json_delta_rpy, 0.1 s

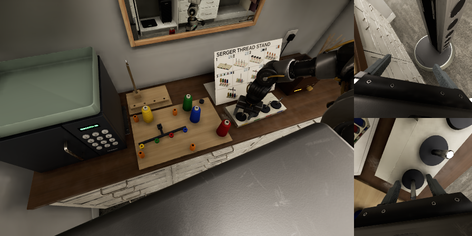R 403 -528 943, 0 0 -100, -72 -69 0, 67. L 123 201 909, -9 -66 -75, -57 65 -51, 110. Base. Head -22 57. Camera 115 -26 1620, 50 -20 -84, -37 -93 0

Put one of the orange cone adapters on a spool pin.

{"right": {"position": {"x": 0.2, "y": -0.1, "z": 15.9}}}
